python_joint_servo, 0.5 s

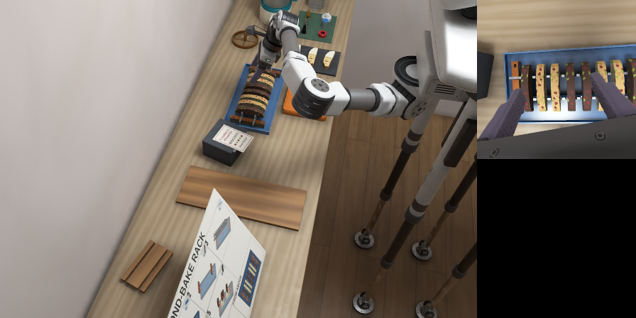R joints -39 109 86 117 95 83 -85, 724 -148 1018, 40 4 -92, 9 -100 -1, 82. Torso joints 641. Base. Camera 573 1128 2107, 10 -63 -77, -98 -18 2
arm.servo_j([-0.680, 1.900, 1.493, 2.038, 1.655, 1.456, -1.486])
arm.gripper.move(0.082)
torso.move(0.641)
base.move(0.000, 0.000, 0.000)

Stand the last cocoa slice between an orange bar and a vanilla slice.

arm.servo_j([-0.474, 1.878, 1.484, 1.930, 1.688, 1.590, -1.664])
arm.gripper.move(0.110)
